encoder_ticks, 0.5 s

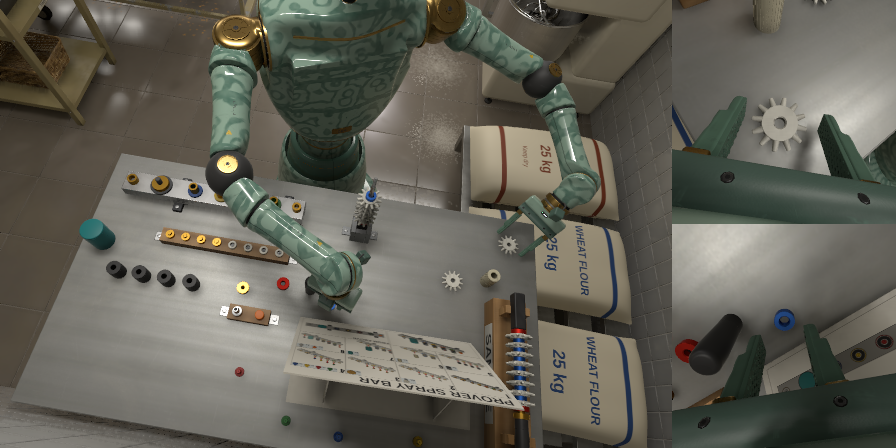R joints 96 19 -94 59 -123 100 -125, 632 -160 61, 0 -1 -100, 72 69 -1, 38. L joints 69 58 -67 66 -79 73 -99, 592 353 28, 26 -66 -71, -93 -36 -1, 69. Torso joints 255. Base. Camera 850 -275 1029, -38 17 -91, 27 96 6
3143,2270,983,2718,652,3190,624,38,2828,2705,1285,2800,1151,2879,919,69,255,0,0,2048

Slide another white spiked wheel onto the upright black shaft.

3143,2270,983,2717,652,3190,623,38,2815,2696,1285,2787,1156,2869,909,69,255,0,0,2048
